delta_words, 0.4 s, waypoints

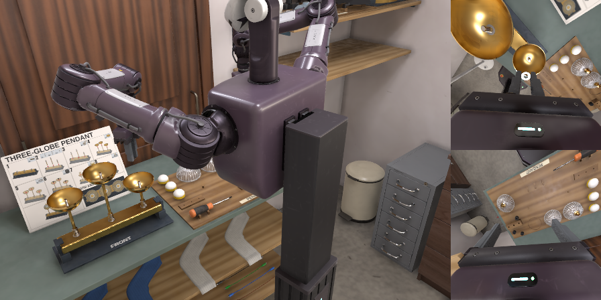R 71 569 1415, 7 100 -2, -95 6 -30, 110. L -346 631 1100, -1 100 0, 25 0 97, 19. Base. Camera 933, -2 49 87, 100 4 0

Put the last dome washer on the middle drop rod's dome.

R left 1 L left 121 up 23 near 82 ccw 20 close 19 B500500500
